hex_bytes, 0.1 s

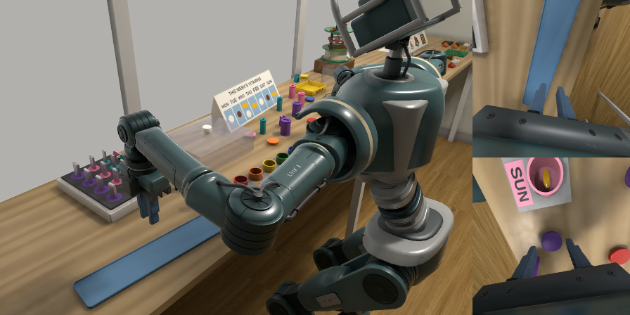R 378 641 1330, 0 100 0, -74 0 67, 57. L -188 532 677, -1 100 0, 73 1 -68, 21. Base. Camera 685, 0 50 87, 100 0 0

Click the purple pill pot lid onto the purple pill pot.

7FC80485D8008008007B9800800800800800800CEB800800800
